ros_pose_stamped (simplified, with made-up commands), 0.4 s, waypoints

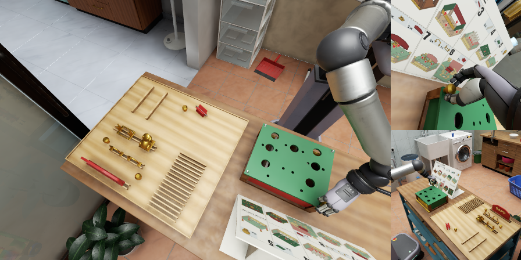R 550 -174 116, 0 1 -100, 75 -66 -1, 25, tips 10 19 105, 20 57 105, 6 57 105, -8 34 49. Base. Camera 722 -517 748, -46 -14 -88, -24 97 -3
pose: {position: {x: 0.5499, y: -0.1740, z: 0.1164}, orientation: {x: -0.912, y: -0.410, z: 0.000, w: 0.003}}
gripper: {position: 0.0255}
thumb: {thumb_x: 0.0098, thumb_y: 0.0192, thumb_z: 0.1051}
index: {index_x: 0.0201, index_y: 0.0571, index_z: 0.1050}
middle: {middle_x: 0.0058, middle_y: 0.0574, middle_z: 0.1052}
ring: {ring_x: -0.0082, ring_y: 0.0335, ring_z: 0.0490}
base: {forward: 0.0000, left: 0.0000, turn_left: 0.000}

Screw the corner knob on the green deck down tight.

pose: {position: {x: 0.5475, y: -0.1728, z: 0.1183}, orientation: {x: -0.659, y: -0.752, z: 0.000, w: 0.004}}
gripper: {position: 0.0319}
thumb: {thumb_x: 0.0121, thumb_y: 0.0168, thumb_z: 0.1044}
index: {index_x: 0.0201, index_y: 0.0602, index_z: 0.1049}
middle: {middle_x: 0.0057, middle_y: 0.0608, middle_z: 0.1051}
ring: {ring_x: -0.0082, ring_y: 0.0334, ring_z: 0.0546}
base: {forward: 0.0001, left: -0.0001, turn_left: 0.000}
